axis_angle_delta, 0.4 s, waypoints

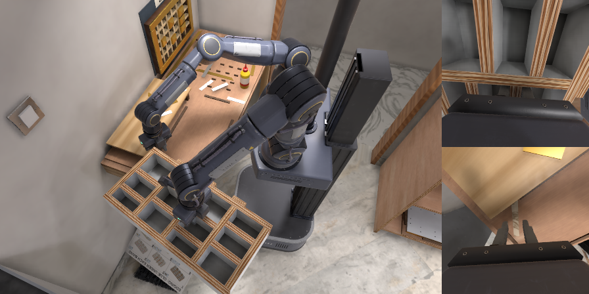R 526 179 904, 0 0 -100, -66 -75 0, 31. L 296 471 1043, 0 0 -100, -43 -90 0, 18. Base. Camera 151 770 1879, 12 -55 -83, -98 -19 -2

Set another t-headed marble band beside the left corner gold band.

right position: -0.1 0.2 -1.4; rotation: -0.03 0.03 -1.00 2.0
left position: 0.0 0.0 0.6; rotation: 0.08 -1.00 0.01 0.9; gripper: 0.0
base: 0.0 0.0 0.0
